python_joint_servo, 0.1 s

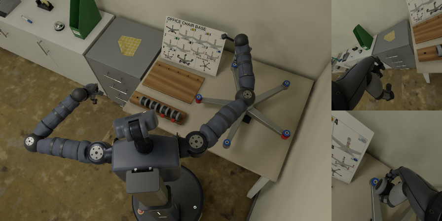R joints 96 54 -84 53 -107 81 -145, 636 -530 980, -19 14 -97, 78 -57 -24, 46, tips 15 17 124, 24 78 125, 6 79 126, -10 42 56, -22 42 51. L joints 109 80 -96 129 74 -73 49, 460 309 992, 0 0 -100, -100 4 0, 28, tips 16 -17 107, 16 -77 107, 6 -43 74, -10 -40 66, -21 -39 60. Torso joints 618. Base. Camera -367 -190 2300, 47 7 -88, -5 -99 -11
right.servo_j([1.668, 0.946, -1.469, 0.924, -1.866, 1.414, -2.538])
right.gripper.move(0.046)
right.move_thumb(0.015, 0.017, 0.124)
right.move_index(0.024, 0.078, 0.125)
right.move_middle(0.006, 0.079, 0.126)
right.move_ring(-0.010, 0.042, 0.056)
right.move_little(-0.022, 0.042, 0.051)
left.servo_j([1.908, 1.402, -1.679, 2.247, 1.284, -1.270, 0.853])
left.gripper.move(0.028)
left.move_thumb(0.016, -0.017, 0.107)
left.move_index(0.016, -0.077, 0.107)
left.move_middle(0.006, -0.043, 0.074)
left.move_ring(-0.010, -0.040, 0.066)
left.move_little(-0.021, -0.039, 0.060)
torso.move(0.618)
base.move(0.000, 0.000, 0.000)

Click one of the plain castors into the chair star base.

right.servo_j([1.658, 0.910, -1.478, 0.908, -1.880, 1.412, -2.519])
right.gripper.move(0.031)
right.move_thumb(0.020, 0.064, 0.105)
right.move_index(0.021, 0.052, 0.118)
right.move_middle(0.005, 0.052, 0.116)
right.move_ring(-0.010, 0.043, 0.056)
right.move_little(-0.021, 0.041, 0.052)
left.move_thumb(0.015, -0.016, 0.107)
left.move_index(0.016, -0.077, 0.108)
